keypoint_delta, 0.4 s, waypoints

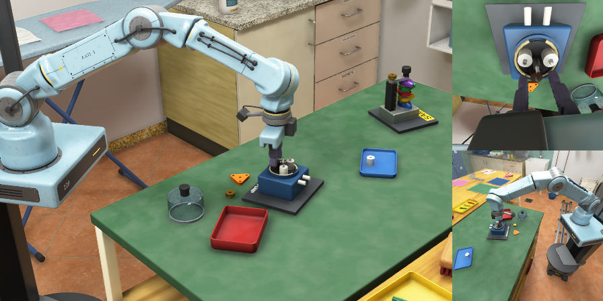R 84 825 1475, 0 100 -1, -32 -1 -95, 31. Base. Camera 920, -2 48 88, 100 5 0

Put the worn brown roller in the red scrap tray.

R498510496
